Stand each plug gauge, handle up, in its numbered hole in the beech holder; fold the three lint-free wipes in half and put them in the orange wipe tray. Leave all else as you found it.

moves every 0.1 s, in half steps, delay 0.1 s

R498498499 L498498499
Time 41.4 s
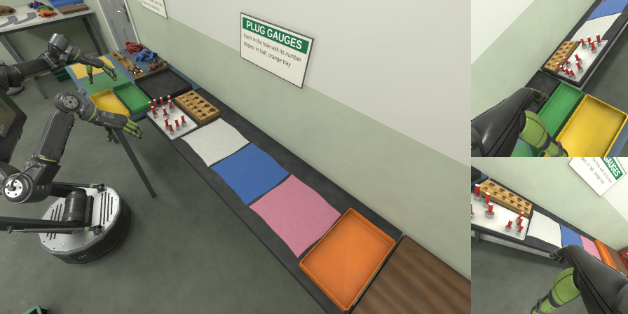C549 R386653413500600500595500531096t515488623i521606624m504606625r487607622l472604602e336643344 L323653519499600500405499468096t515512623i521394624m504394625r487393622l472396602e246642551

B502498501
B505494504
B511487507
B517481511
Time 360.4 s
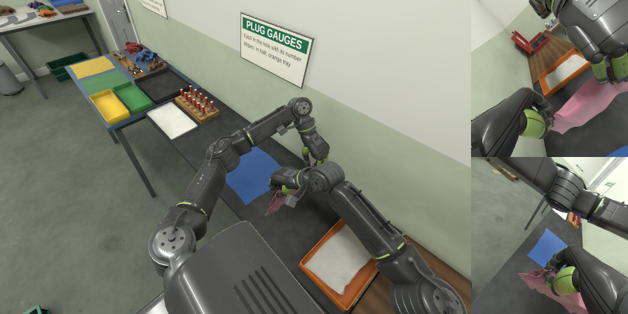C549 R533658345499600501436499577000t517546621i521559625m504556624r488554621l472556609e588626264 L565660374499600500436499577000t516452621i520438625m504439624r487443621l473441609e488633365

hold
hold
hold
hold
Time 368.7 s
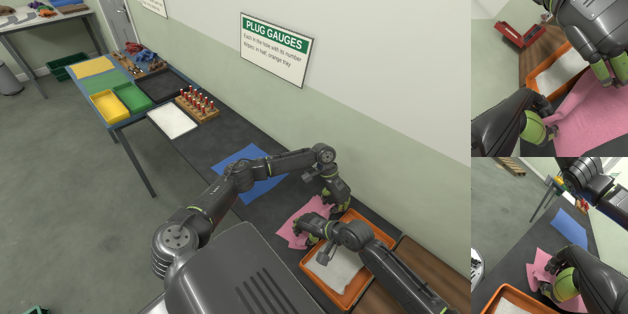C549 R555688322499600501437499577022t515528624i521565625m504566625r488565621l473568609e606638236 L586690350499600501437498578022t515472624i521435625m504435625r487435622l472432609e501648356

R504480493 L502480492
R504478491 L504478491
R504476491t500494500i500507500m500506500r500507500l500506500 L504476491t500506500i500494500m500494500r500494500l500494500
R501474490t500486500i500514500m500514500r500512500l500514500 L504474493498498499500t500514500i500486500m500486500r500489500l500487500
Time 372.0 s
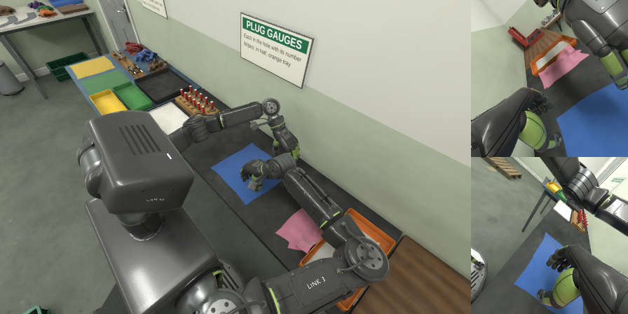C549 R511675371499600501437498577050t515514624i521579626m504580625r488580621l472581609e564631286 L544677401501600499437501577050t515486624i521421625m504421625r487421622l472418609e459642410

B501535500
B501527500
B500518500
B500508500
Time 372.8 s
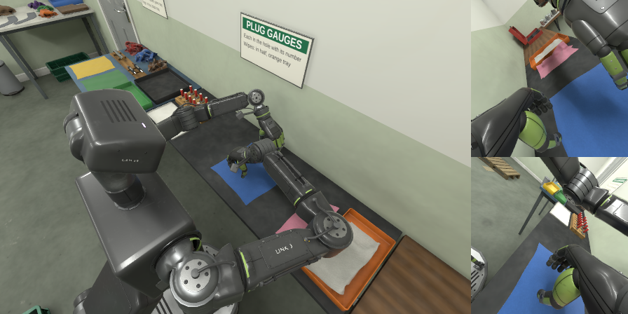C549 R500675384499600501437498577050t515514624i521579626m504580625r488580621l472581609e553631300 L533677415500600499437501578050t515486624i521421625m504421625r487421622l472418609e448642424

hold
hold
hold
hold
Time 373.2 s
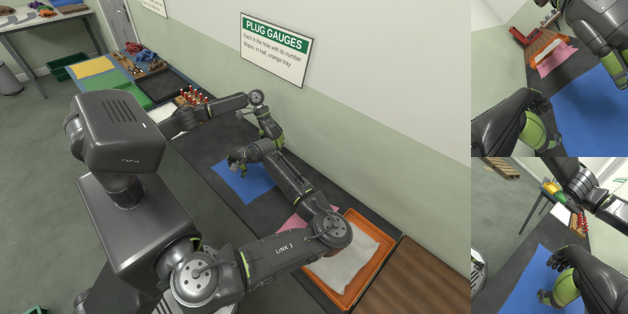C549 R499675385499600501437498577050t515514624i521579626m504580625r488580621l472581609e553631301 L533678415500600499437501577050t515486624i521421625m504421625r487421622l472418609e448642425

R498502499 L499500498
R496506501 L497506497
R491510502 L497512495
R489514503 L497516495
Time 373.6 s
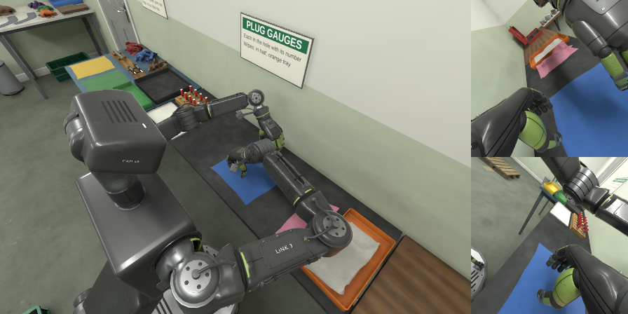C549 R499676385499600501437498577050t515514624i521579626m504580625r488580621l472581609e553632301 L533678415500600499437501577050t515486624i521421625m504421625r487421622l472418609e448643425

R488518505 L498520493
R488522505 L496522493
R489522503 L495522495
R491522504 L497522495
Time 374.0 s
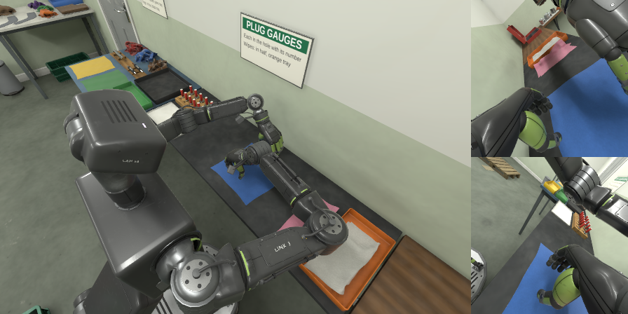C549 R497680386499600501437498577050t515514624i521579626m504580625r488580621l472581609e552634303 L532683414500600499437501577050t515486624i521421625m504421625r487421622l472418609e447646424

R491522504500498500500 L497522495
R491524502 L497522495
R494526500 L497522495
R496524501 L499522496
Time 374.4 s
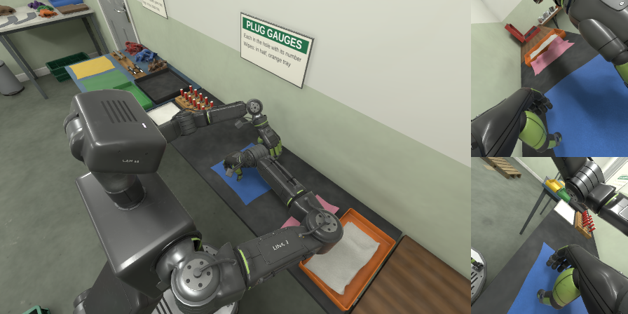C549 R495686388499600501436499577050t515514624i521579626m504580625r488580621l472581609e550637304 L532689413500600499437501578050t515486624i521421625m504421625r487421622l472418609e446648424

R496522499502500501500 L499522498
R498520499 L499518498
R501514498 L501512498
R501508498 L501506498
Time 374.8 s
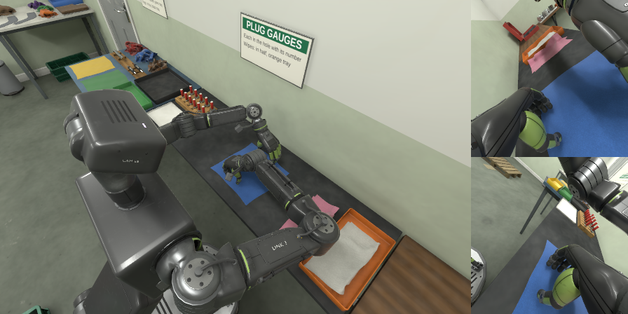C549 R494691388499600502436498577050t515514624i521579626m504580625r488580621l472581609e550641305 L532694413500600499437501577050t515486624i521421625m504421625r487421622l472418609e445651423

L498502499
R499500498
hold
L499498498
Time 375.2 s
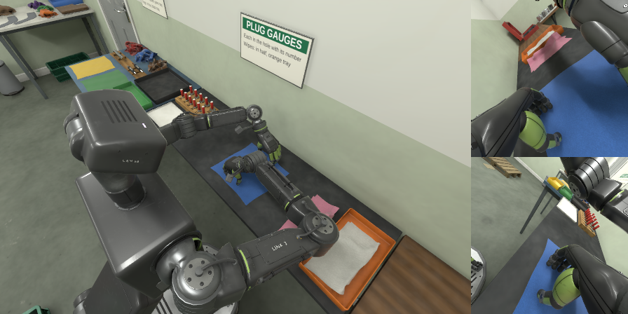C549 R494693388499600502436498577050t515514624i521579626m504580625r488580621l472581609e550642304 L532695413500600499437501578050t515486624i521421625m504421625r487421622l472418609e445651423

Rt500501500m500499500 Lt500499500
R499500498 L499500498
R499504498 L499504498
R499506498 L499506498
R500504500 L501506498
R500506500 L501506498
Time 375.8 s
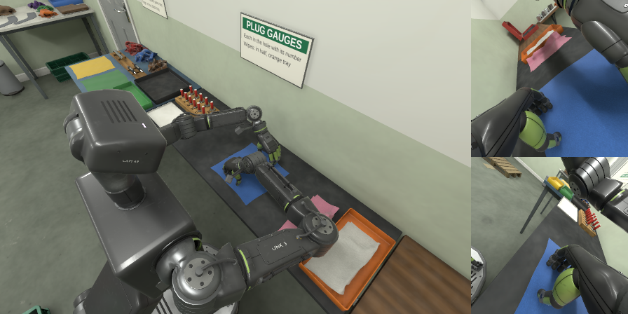C549 R494694388499600502436498577049t515515624i521579626m504579625r488580621l472581609e549642304 L532696413500600499437501578049t515485624i521421625m504421625r487421622l472418609e445652423

hold
R501506498
L498508499
hold
Ri500499500r500495500l500496500 L498506499r500504500l500505500
Rt500506500i500497500m500499500r500494500l500494500 Lt500493500i500503500m500502500r500506500l500506500
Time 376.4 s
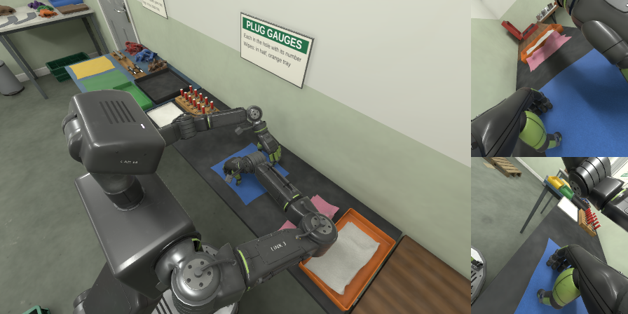C549 R494694388499600501436498577049t515515624i521579626m504579625r488580621l472581609e549642305 L532696413500600500437500577049t515485624i521421625m504421625r487421622l472418609e446652423

Rt500501500i500499500m500500501r500497500l500497500 Lt501486498i500507499m500504499
Rt500507500i500497500m500498500r500497500l500497500 Lt501481497i500509499m500505499
Rt500514498i500493499m500496499l500498500 Li500508499m500505499r500502500l500502500
R499504498t501519497i500491499m500495499r500497500 Lt501488498i500504500r500503500l500503500
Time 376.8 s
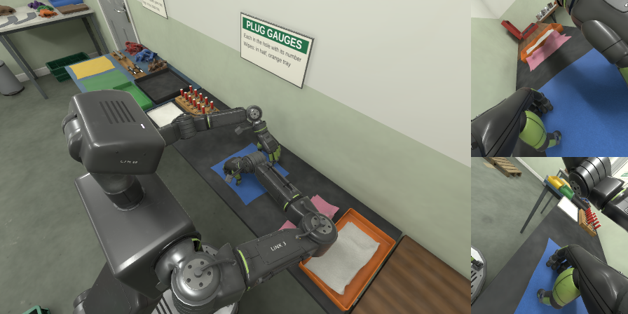C549 R494694388499600501436498577048t516515624i521577626m504578625r488575621l472577609e549642305 L532696414500600500437500577039t515480624i521427624m504424624r487426622l472424609e446652423

Rt501519497l500498500 Lt500494499m500503500r500504500l500504500
Rt501516497i500495499m500496499r500497500l500497500 Lt500500501i500499501m500501501r500502500l500502500
Rt500505500m500496500r500495500l500495500 L499504498t499506502i500495501m500499501r500498500l500498500
R501504496t499498501i500498500r500495500l500495500 Lt499509502i500494501m500497501r500495500l500495500
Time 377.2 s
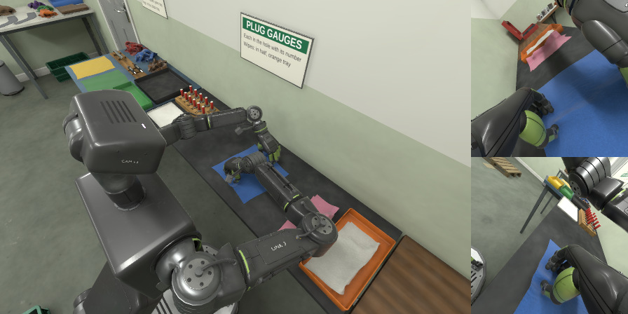C549 R494694388499600502436498577023t517532622i521569624m504573624r488572621l472574609e549642305 L532696413500600499437501577026t516471622i521432624m504428624r487430622l472428609e446652423

R501504496t499495502i500499501r500496500l500496500 L499506498t499511502i500494501
Rt499495502r500497500l500497500 Lt499512501
R501506496t499495501r500497500l500497500 Lt499513501
R501508496t499495501m500499500 Lt499513501i500498500
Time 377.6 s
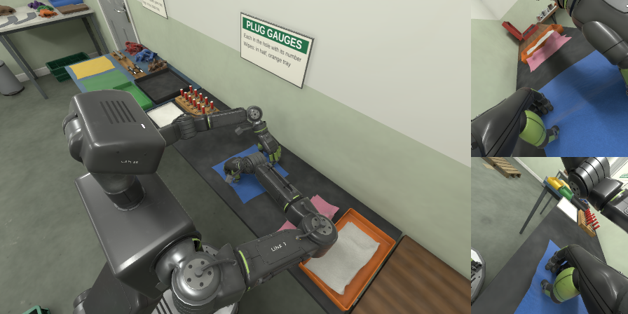C549 R494694388498600502436497577022t516532623i521568625m504570624r488566621l472568609e549643304 L532696413501600499437501578033t515474623i521426625m504426625r487425622l472423610e446652422

Rm500499501l500498500 Lt499510502i500499500m500501500r500502500l501502500
Rt499494502i500501500m500500501r500501500l500501500 Lt500501501i500502500r500506500l501506500
Rt499491502i500503501m500502501r500506500l500506500 Lt501492499i500506499m500503499r500506500
Rt499490501i500505500m500504500r500509500l500509500 Lt501486497i500509499m500504499
